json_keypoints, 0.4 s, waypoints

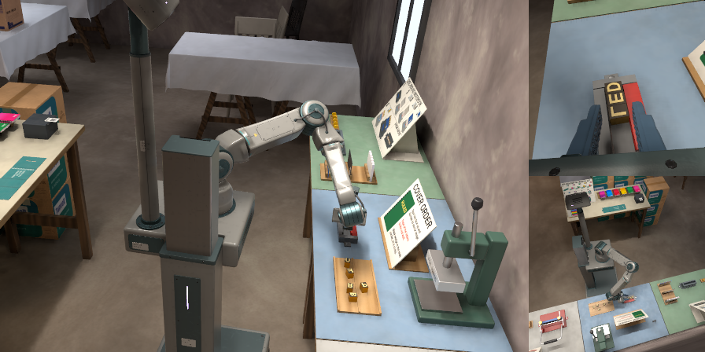R 252 -454 66, 80 -1 -61, -1 -100 1, 32. Base. Camera -1305 -346 1107, 86 11 -50, 16 -99 6
{"arm": {"points": [156.8, -453.0, 138.4, 252.4, -428.4, 65.3, 252.1, -480.4, 65.9]}, "base": [0.0, 0.0, 0.000]}

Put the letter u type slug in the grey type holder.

{"arm": {"points": [108.8, -405.3, 145.9, 205.5, -424.7, 72.3, 180.7, -473.8, 73.0]}, "base": [0.1, 0.0, 0.000]}
